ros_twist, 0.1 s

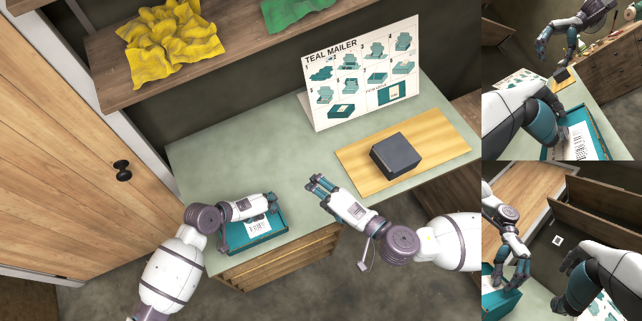R 640 -31 201, 67 31 -68, 61 29 74, 59, tips 21 18 153, 30 98 154, 5 98 154. L 677 132 88, 4 -27 -96, -19 94 -27, 20, tips 22 -41 152, 30 -80 155, 6 -81 154. Base. Camera 335 148 1200, 44 0 -90, -29 -95 -15

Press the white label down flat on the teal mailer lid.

right_twist: {linear: {x: 0.000, y: 0.000, z: 0.000}, angular: {x: 0.00, y: 0.00, z: 0.00}}
right_gripper: {position: 0.059}
right_thumb: {thumb_x: 0.000, thumb_y: 0.000, thumb_z: 0.000}
right_index: {index_x: 0.000, index_y: 0.000, index_z: 0.000}
right_middle: {middle_x: 0.000, middle_y: 0.000, middle_z: 0.000}
left_twist: {linear: {x: 0.002, y: -0.010, z: 0.085}, angular: {x: 0.00, y: 0.00, z: 0.00}}
left_gripper: {position: 0.025}
left_thumb: {thumb_x: -0.004, thumb_y: 0.010, thumb_z: -0.006}
left_index: {index_x: 0.000, index_y: 0.000, index_z: 0.000}
left_middle: {middle_x: 0.000, middle_y: 0.000, middle_z: 0.000}
cmd_vel: {linear: {x: 0.000, y: 0.000}, angular: {z: 0.00}}
